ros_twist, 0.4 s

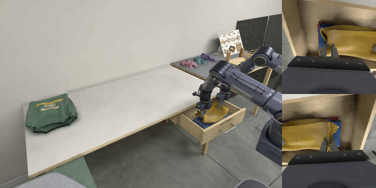R 556 -110 789, -1 8 -100, -1 -100 -8, 10. L 559 82 789, 0 -8 -100, -1 -100 8, 13. Base. Camera -93 1018 1589, 74 -46 -50, -54 -84 -3

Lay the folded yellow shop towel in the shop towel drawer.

right_twist: {linear: {x: 0.000, y: -0.002, z: -0.079}, angular: {x: -0.05, y: 0.00, z: 0.01}}
right_gripper: {position: 0.005}
left_twist: {linear: {x: 0.000, y: -0.001, z: -0.079}, angular: {x: 0.06, y: -0.01, z: 0.00}}
left_gripper: {position: 0.008}
cmd_vel: {linear: {x: 0.000, y: 0.000}, angular: {z: 0.000}}
